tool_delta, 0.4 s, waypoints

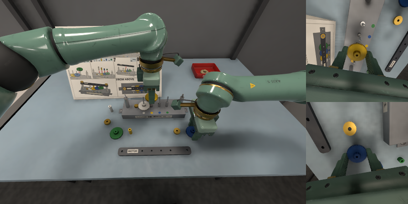R 152 400 205, 0 100 0, -2 0 100, 46. L -5 315 308, 0 100 0, 2 0 -100, 46. Base. Head -8 49. Camera 413, 0 75 66, 100 0 0

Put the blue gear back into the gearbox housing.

R500500500500500500490 L500500527500500500490 B500500500
